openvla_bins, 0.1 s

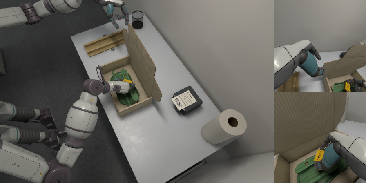R -64 -54 1056, 22 -21 95, 94 30 -15, 36, tips 23 19 153, 21 95 155, 9 56 79. L -90 -393 988, 30 88 36, -90 39 -18, 23, tips 21 -28 154, 23 -88 155, 8 -54 93. Base. Camera 992, 0 -44 -90

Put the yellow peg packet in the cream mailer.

128 126 116 128 128 128 93 128 128 128 128 128 128 128 127 131 128 128 128 128 128 128 48 128 128 128 128 128 128 128 128 128 128 128 128
